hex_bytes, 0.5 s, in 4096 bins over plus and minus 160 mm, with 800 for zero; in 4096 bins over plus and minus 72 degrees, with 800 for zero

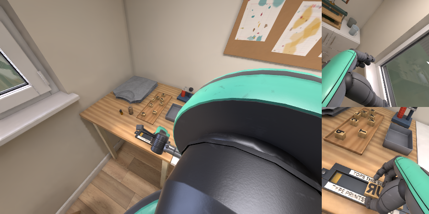R -19 573 356, -32 93 17, 45 -1 89, 25, tips 15 19 124, 15 75 126, 6 43 72, -10 40 63, -21 40 57. L -533 -18 -235, -89 24 38, 36 -14 92, 96, tips 15 12 123, 21 -106 124, 4 -106 125, -13 -107 122, -28 -104 102. Base. Head -52 42. Camera 607, 2 68 73, 100 -3 0

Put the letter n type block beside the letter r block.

953A556B285174A6F3BBC80080080080080080080080380F80180180F7F980080D800800800800800800000800800800800800800800800800800800800800800800800800800800800
